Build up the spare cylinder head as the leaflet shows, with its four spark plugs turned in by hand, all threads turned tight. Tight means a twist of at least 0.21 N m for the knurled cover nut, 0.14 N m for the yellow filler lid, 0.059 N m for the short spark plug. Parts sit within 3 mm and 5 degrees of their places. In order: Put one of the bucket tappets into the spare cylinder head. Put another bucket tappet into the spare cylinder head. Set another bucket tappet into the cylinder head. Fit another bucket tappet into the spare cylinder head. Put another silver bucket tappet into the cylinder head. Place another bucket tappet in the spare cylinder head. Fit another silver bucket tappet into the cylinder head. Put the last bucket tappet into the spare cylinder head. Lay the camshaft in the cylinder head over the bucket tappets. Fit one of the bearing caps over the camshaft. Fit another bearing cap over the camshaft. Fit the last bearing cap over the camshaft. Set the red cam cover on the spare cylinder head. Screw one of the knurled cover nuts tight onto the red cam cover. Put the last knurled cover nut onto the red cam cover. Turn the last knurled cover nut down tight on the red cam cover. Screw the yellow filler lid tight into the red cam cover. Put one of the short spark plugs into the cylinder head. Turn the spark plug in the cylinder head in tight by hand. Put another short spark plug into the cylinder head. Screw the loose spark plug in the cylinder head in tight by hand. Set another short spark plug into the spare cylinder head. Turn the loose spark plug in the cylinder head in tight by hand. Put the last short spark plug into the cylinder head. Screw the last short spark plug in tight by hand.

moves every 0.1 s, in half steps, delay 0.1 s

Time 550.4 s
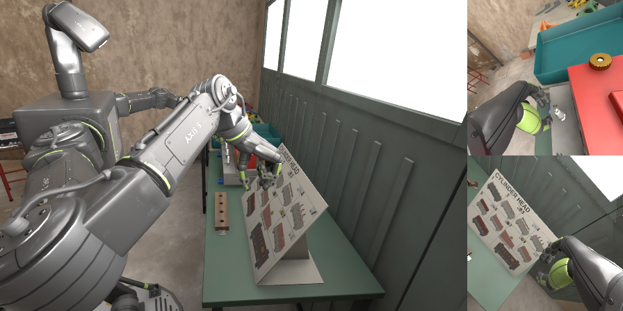C524 R514568368500600500594500535025t515527624i524567626m506567625r490540566l479539560e460547294 L481623577526597502544491410021t511467622i524431625m506431625r490460566l479461559e406554538

L541496496494482501500t503510502
Lt506514504
Lt508510503
Lt503504501
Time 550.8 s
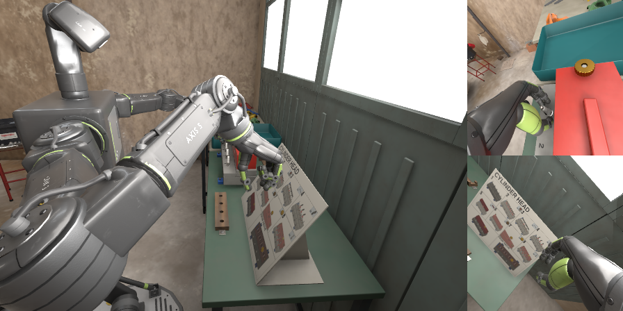C524 R515569368500600500594500535025t515527624i524567626m506567625r490540566l479539560e460547294 L488623576525597502553488416027t513473624i524431625m506431625r490460566l479461559e417556533

Lt500501500
L497498500
Lt499493500i500504501m500504501
L498500499t500494500
